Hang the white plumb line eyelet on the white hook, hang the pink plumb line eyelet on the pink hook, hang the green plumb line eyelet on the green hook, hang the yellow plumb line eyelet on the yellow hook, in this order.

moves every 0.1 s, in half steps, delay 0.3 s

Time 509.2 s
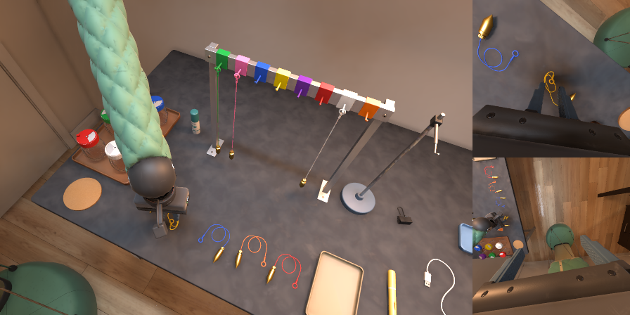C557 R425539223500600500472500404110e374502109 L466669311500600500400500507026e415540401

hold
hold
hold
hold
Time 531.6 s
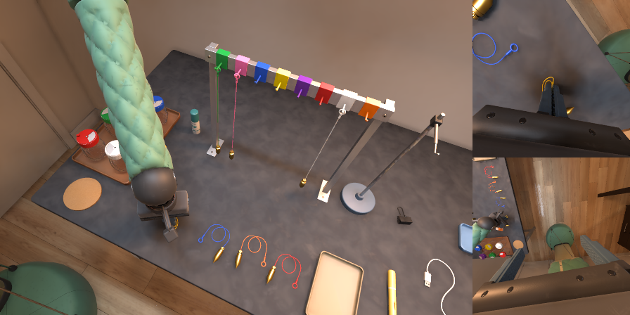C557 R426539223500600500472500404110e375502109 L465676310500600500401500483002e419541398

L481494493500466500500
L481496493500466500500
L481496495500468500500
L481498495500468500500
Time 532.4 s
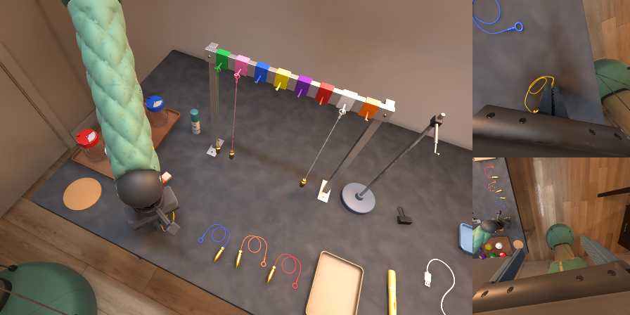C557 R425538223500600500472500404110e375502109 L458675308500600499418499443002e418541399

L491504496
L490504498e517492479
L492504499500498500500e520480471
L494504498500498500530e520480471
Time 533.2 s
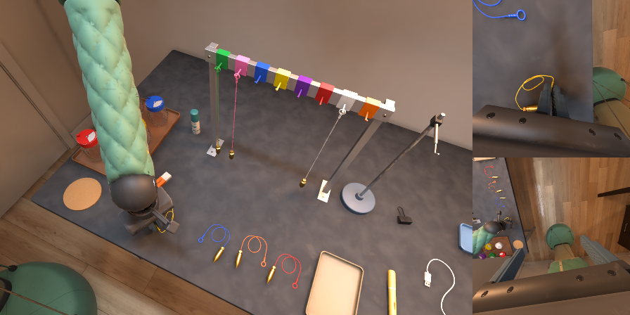C557 R425538223500600500472500404110e375502109 L456677307500600500425500434028e421537394

L498492499
L496486499
L496476499
L498470499
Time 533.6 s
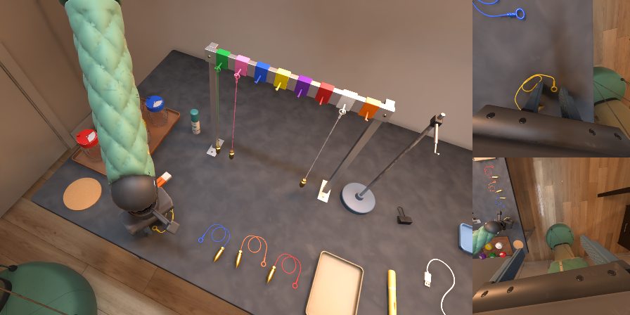C557 R425538224500600500472500404110e375502109 L456677307500600500425500434032e420537395

L498472499
L496482499
L498490499
L498494499
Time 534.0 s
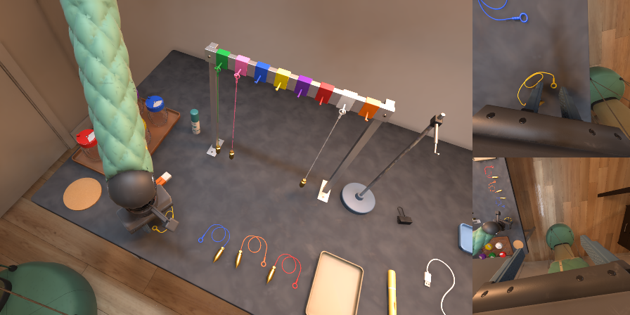C557 R425538223500600500472500404110e374502109 L456672307500600500425500434032e418535396

hold
hold
hold
hold
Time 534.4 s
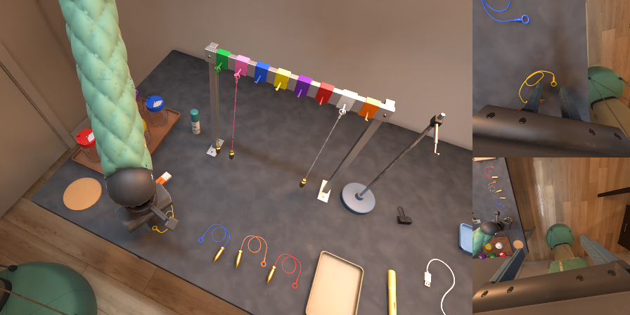C557 R426539223500600500472500404110e375502109 L456671307500600500425500434032e418535397

hold
hold
hold
hold
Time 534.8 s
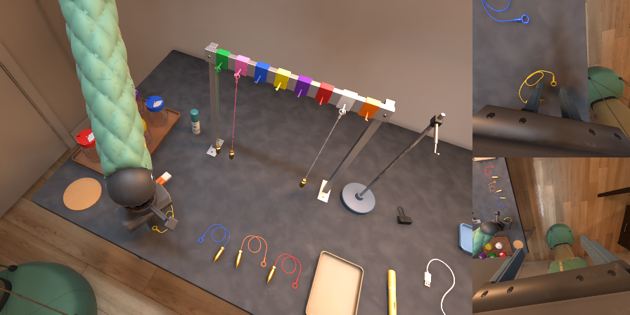C557 R425538223500600500472500404110e375502109 L456671307500600500425500434032e418535397

hold
hold
hold
hold
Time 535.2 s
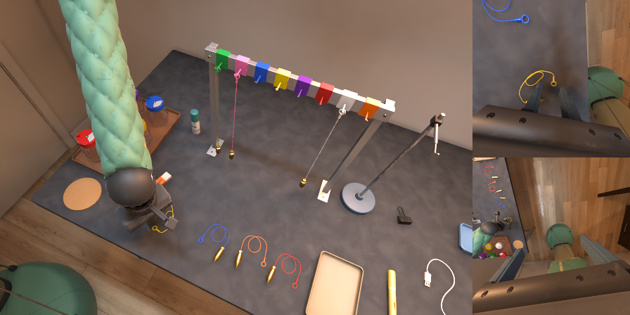C557 R426538223500600500472500404110e375502109 L456671307500600500425500434032e418535397

hold
hold
hold
hold
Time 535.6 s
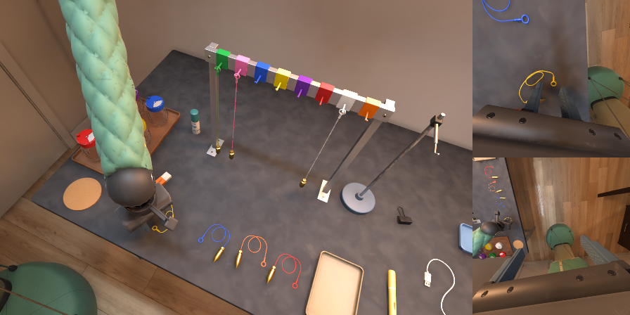C557 R425538223500600500472500404110e375502109 L456671307500600500425500434032e418535397

hold
hold
hold
hold
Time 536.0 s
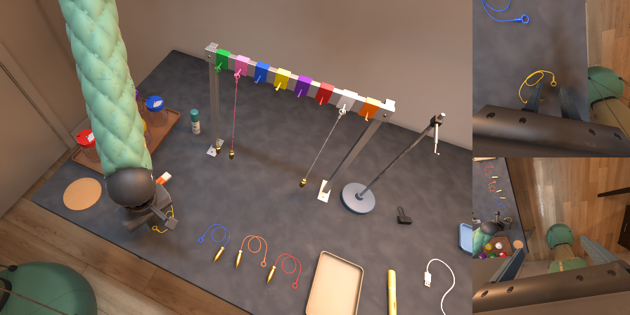C557 R425538223500600500472500404110e375502109 L456671307500600500425500434032e418535397

hold
hold
hold
hold
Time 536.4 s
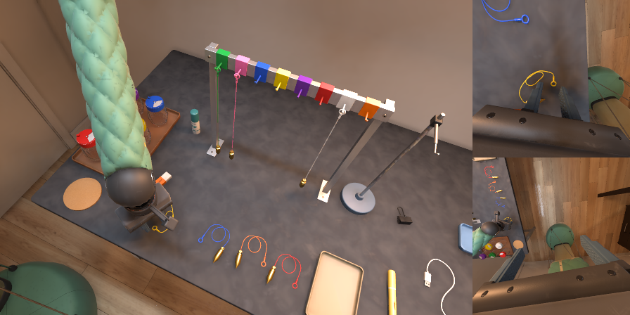C557 R425539223500600500472500404110e375502109 L456671307500600500425500434032e418535397

hold
hold
hold
hold
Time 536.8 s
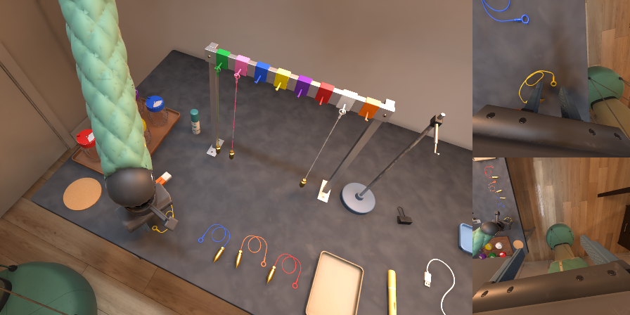C557 R425538223500600500472500404110e375502109 L456671307500600500425500434032e418535397

hold
hold
hold
hold
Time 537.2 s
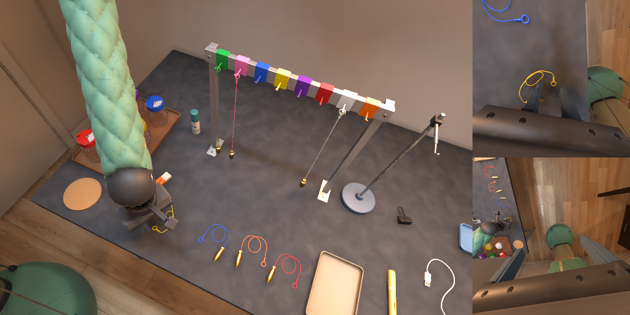C557 R425539223500600500472500404110e375502109 L456671307500600500425500434032e418535397

hold
hold
hold
hold
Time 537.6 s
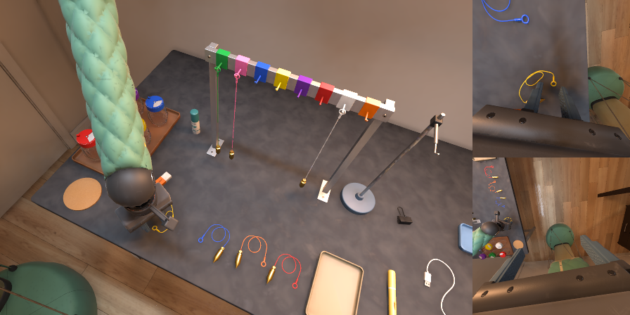C557 R425538223500600500472500404110e375502109 L456671307500600500425500434032e418535397

hold
hold
hold
hold
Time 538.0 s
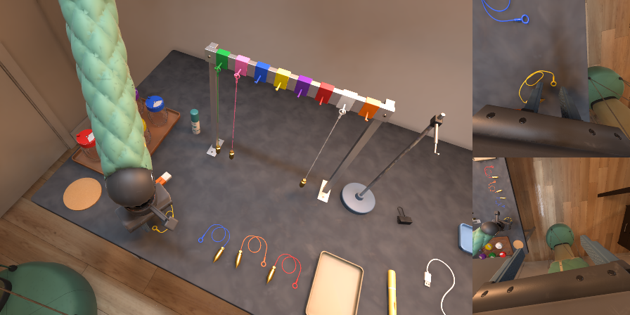C557 R425538223500600500472500404110e375502109 L456671307500600500425500434032e418535397

hold
hold
hold
hold
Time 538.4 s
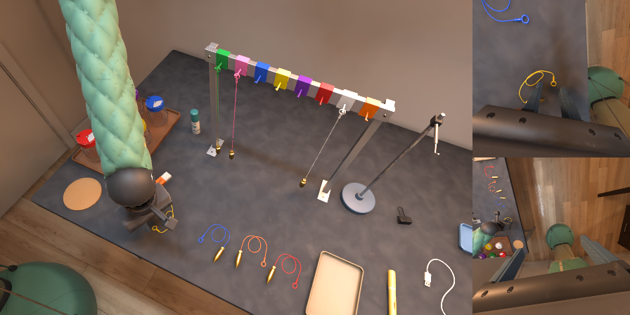C557 R425538223500600500472500404110e375502109 L456671307500600500425500434032e418535397

hold
hold
hold
hold
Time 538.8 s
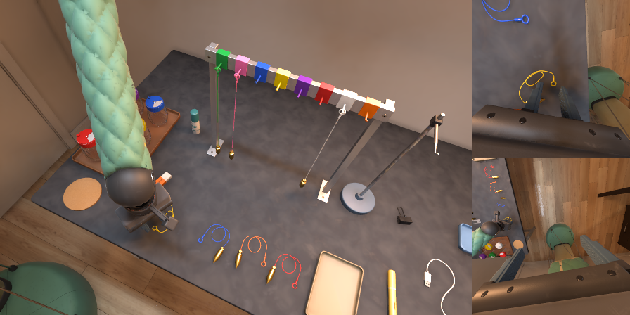C557 R425538223500600500472500404110e375502109 L456671307500600500425500434032e418535397

hold
hold
hold
hold
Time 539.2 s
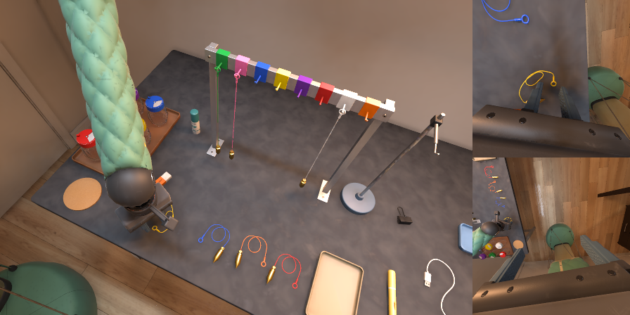C557 R425539223500600500472500404110e375502109 L456671307500600500425500434032e418535397

hold
hold
hold
hold
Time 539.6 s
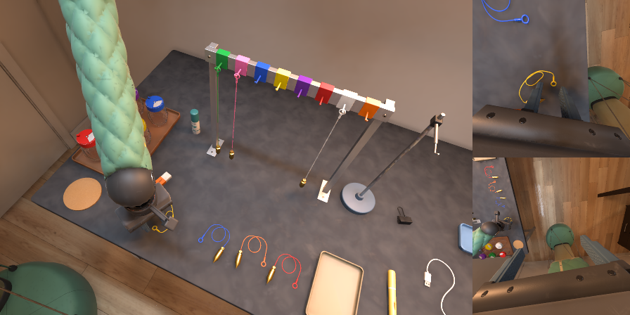C557 R425539223500600500472500404110e375502109 L456671307500600500425500434032e418535397

hold
hold
hold
hold
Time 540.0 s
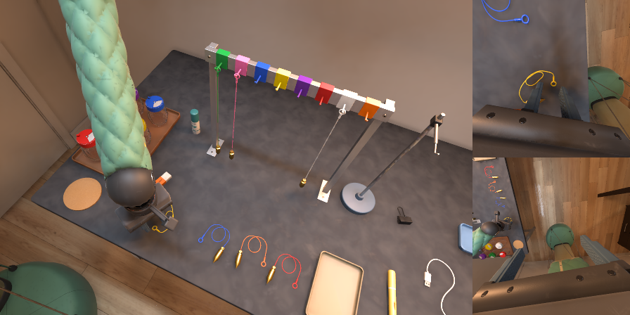C557 R425539223500600500472500404110e375502109 L456671307500600500425500434032e418535397

hold
hold
hold
hold
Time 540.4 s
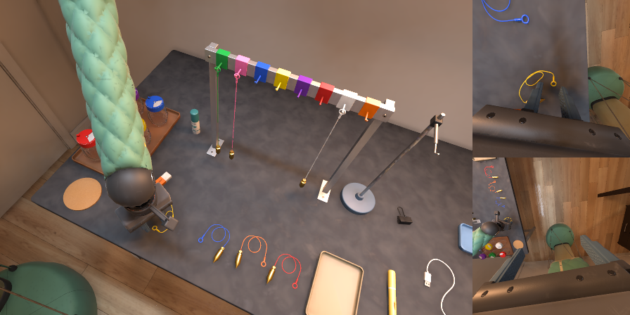C557 R425539223500600500472500404110e375502109 L456671307500600500425500434032e418535397

hold
hold
hold
hold
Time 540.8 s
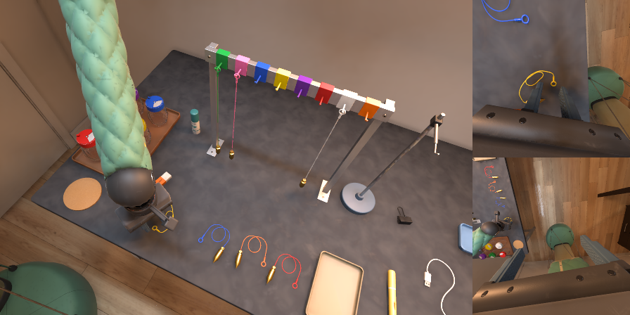C557 R425539223500600500472500404110e375502109 L456671307500600500425500434032e418535397

hold
hold
hold
hold
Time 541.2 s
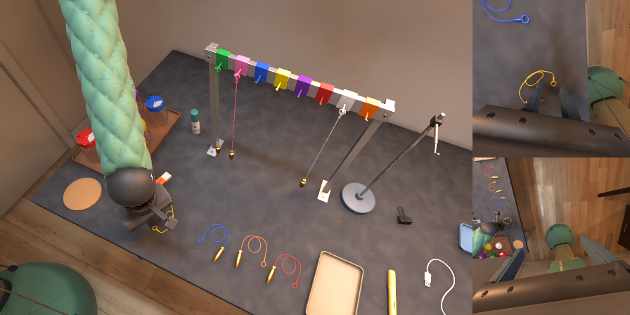C557 R425539223500600500472500404110e375502109 L456671307500600500425500434032e418535397

hold
hold
hold
hold
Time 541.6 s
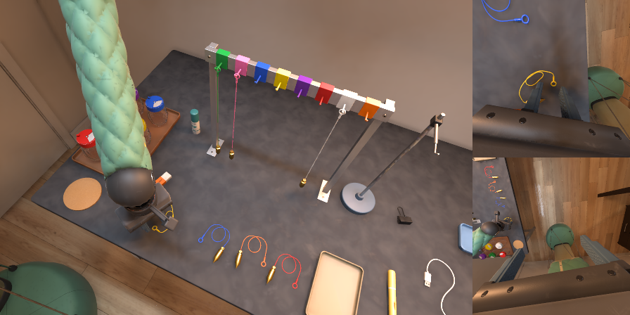C557 R425539223500600500472500404110e375502109 L456671307500600500425500434032e418535397

hold
hold
hold
hold
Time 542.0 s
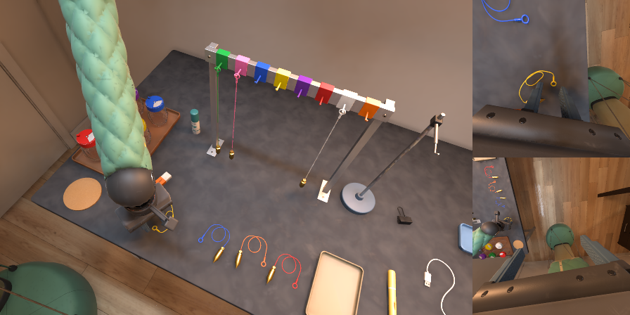C557 R425539223500600500472500404110e375502109 L456671307500600500425500434032e418535397

hold
hold
hold
hold
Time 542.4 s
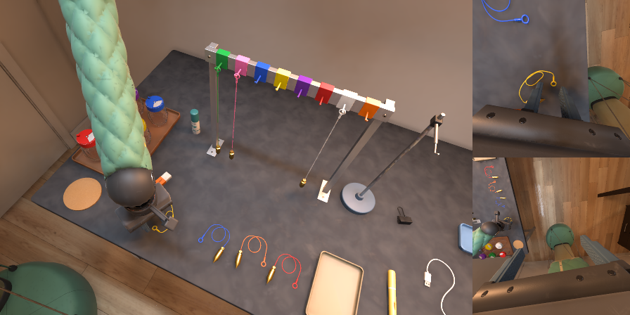C557 R425539223500600500472500404110e375502109 L456671307500600500425500434032e418535397

hold
hold
hold
hold
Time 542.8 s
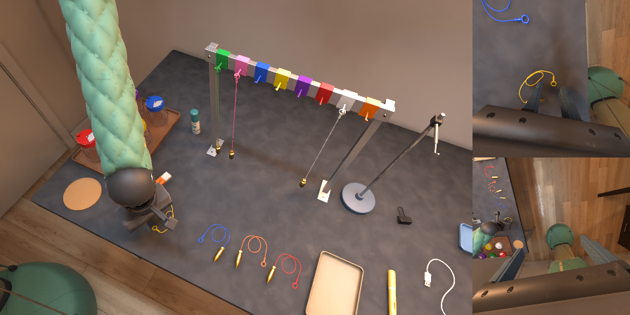C557 R425539223500600500472500404110e375502109 L456671307500600500425500434032e418535397

hold
hold
hold
hold
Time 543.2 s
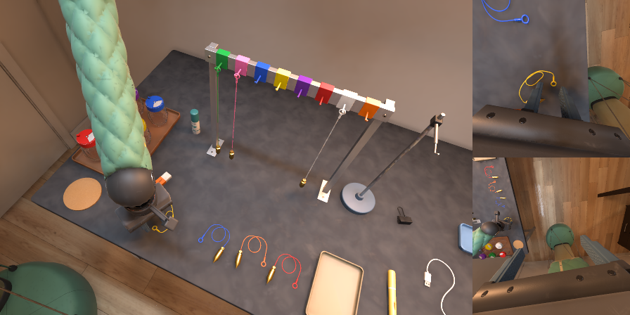C557 R425539223500600500472500404110e375502109 L456671307500600500425500434032e418535397

hold
hold
hold
hold
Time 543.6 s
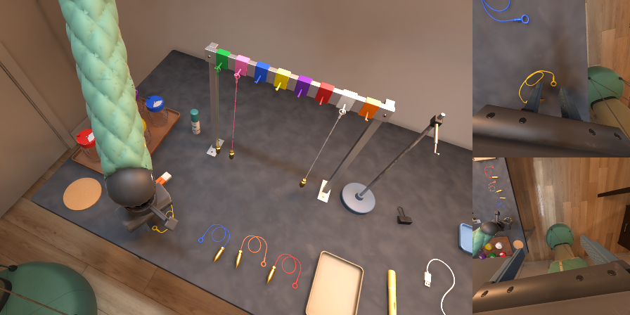C557 R425539223500600500472500404110e375502109 L456671307500600500425500434032e418535397

hold
hold
hold
hold
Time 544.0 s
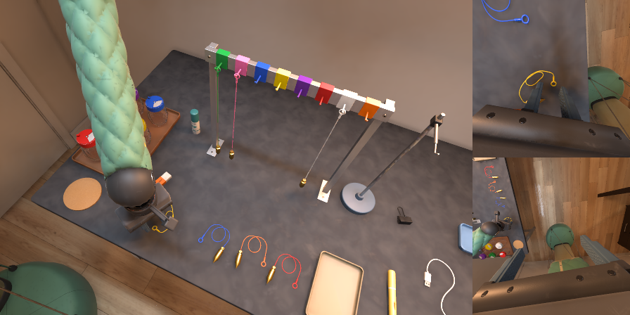C557 R425539223500600500472500404110e375502109 L456671307500600500425500434032e418535397

hold
hold
hold
hold
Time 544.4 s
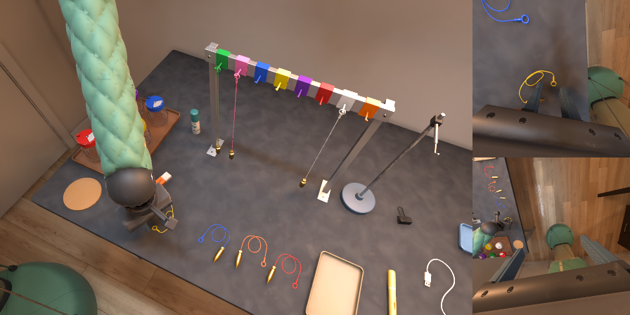C557 R425539223500600500472500404110e375502109 L456671307500600500425500434032e418535397

hold
hold
hold
hold
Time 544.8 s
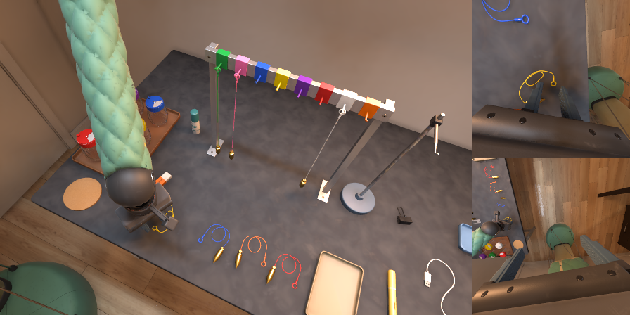C557 R425539223500600500472500404110e375502109 L456671307500600500425500434032e418535397

hold
hold
hold
hold
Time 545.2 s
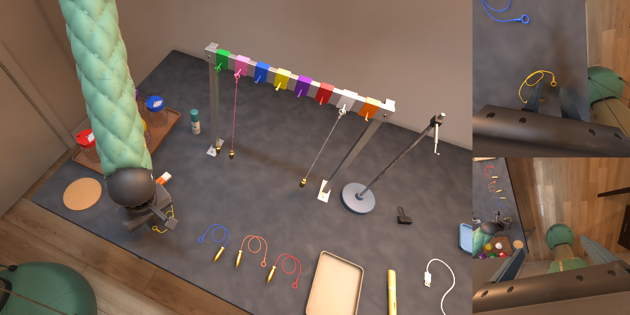C557 R425539223500600500472500404110e375502109 L456671307500600500425500434032e418535397

hold
hold
hold
hold
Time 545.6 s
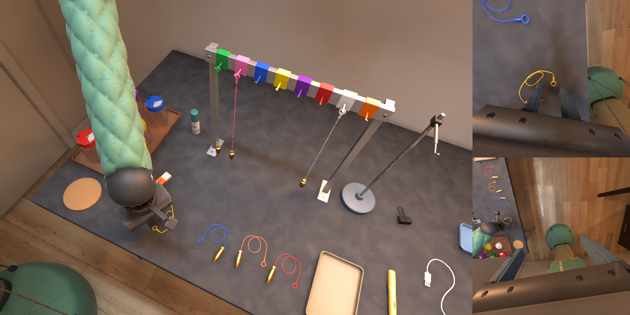C557 R425539223500600500472500404110e375502109 L456671307500600500425500434032e418535397

hold
hold
hold
hold
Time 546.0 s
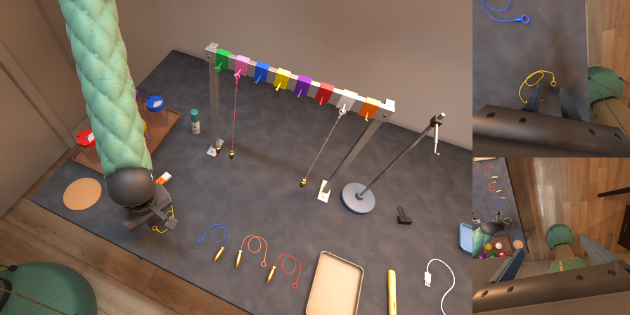C557 R425539223500600500472500404110e375502109 L456671307500600500425500434032e418535397

hold
hold
hold
hold
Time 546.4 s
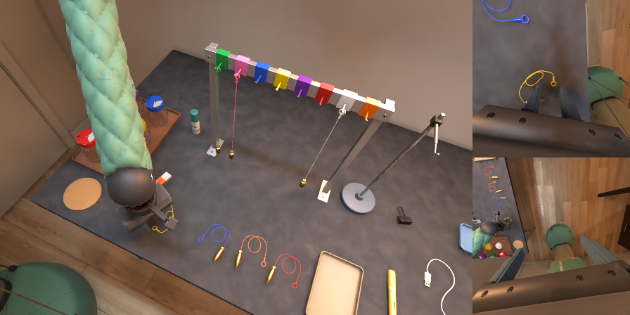C557 R425539223500600500472500404110e375502109 L456671307500600500425500434032e418535397

hold
hold
hold
hold
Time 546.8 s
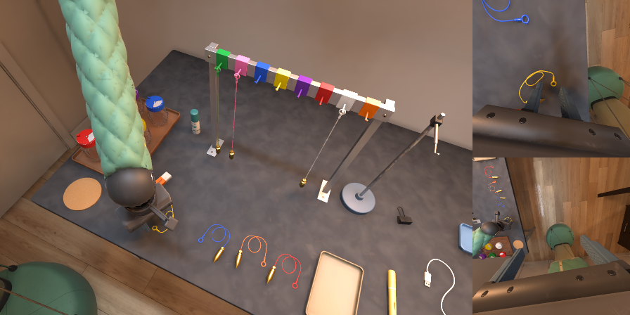C557 R425539223500600500472500404110e375502109 L456671307500600500425500434032e418535397

hold
hold
hold
hold
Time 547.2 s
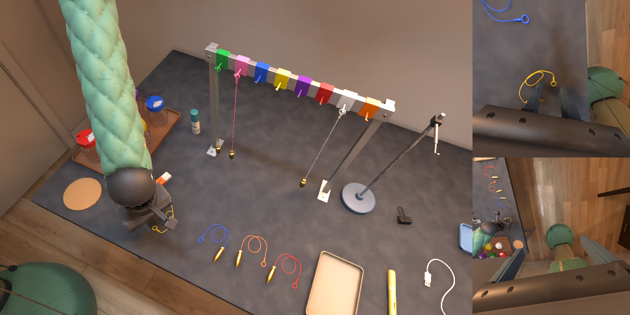C557 R425539223500600500472500404110e375502109 L456671307500600500425500434032e418535397

hold
hold
hold
hold
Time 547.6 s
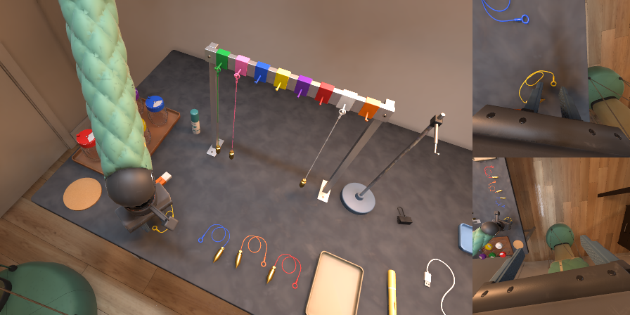C557 R425539223500600500472500404110e375502109 L456671307500600500425500434032e418535397

hold
hold
hold
hold
